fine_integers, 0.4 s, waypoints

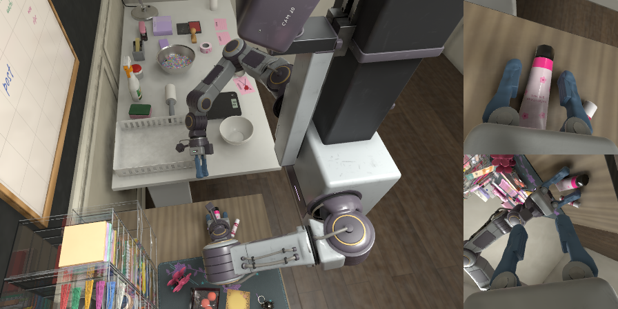R 301 -161 165, 0 81 -58, -38 -54 -75, 36. L 267 -58 18, 0 -74 -67, -100 0 1, 46. Base. Camera 316 394 1049, -12 -57 -81, -99 16 3
30135,-16118,16492,-21590,4244,2147,3577,26689,-5772,1839,17289,-17245,7599,4554,0,0,0

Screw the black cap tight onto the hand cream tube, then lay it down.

30130,-16118,16491,-21590,4244,2148,3577,26689,-3316,8872,17289,-17239,7603,4554,-5,4,0
